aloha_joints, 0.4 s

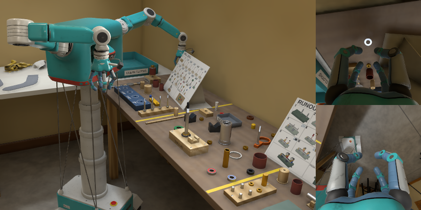R joints 92 98 -83 124 -73 85 0, 349 -385 321, -1 0 -100, -72 -70 1, 42, tips 0 -28 123, 28 0 123, 0 28 123, -28 0 123. L joints 42 100 -81 70 -61 58 -29, 297 727 135, 0 0 -100, 100 -1 0, 40, tips 0 27 123, 27 0 123, 0 -27 123, -27 0 123. Torso joints 540. Base. Camera 1069 -1466 771, -37 85 -38, 91 41 3
[0.741, 1.747, -1.418, 1.222, -1.065, 1.014, -0.497, 0.32, 0.000, 0.027, 0.123, 0.027, 0.000, 0.123, 0.000, -0.027, 0.123, -0.027, 0.000, 0.123, 1.607, 1.702, -1.455, 2.157, -1.266, 1.486, -0.004, 0.33, 0.000, -0.028, 0.123, 0.028, 0.000, 0.123, 0.000, 0.028, 0.123, -0.028, 0.000, 0.123, 0.540, 0.000, 0.000, 0.000]

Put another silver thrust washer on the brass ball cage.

[0.743, 1.667, -1.518, 1.163, -1.017, 0.919, -0.533, 0.32, 0.000, 0.027, 0.123, 0.027, 0.000, 0.123, 0.000, -0.027, 0.123, -0.027, 0.000, 0.123, 1.609, 1.701, -1.453, 2.155, -1.264, 1.490, -0.004, 0.34, 0.000, -0.028, 0.123, 0.028, 0.000, 0.123, 0.000, 0.029, 0.123, -0.028, 0.000, 0.123, 0.539, 0.000, 0.000, 0.000]
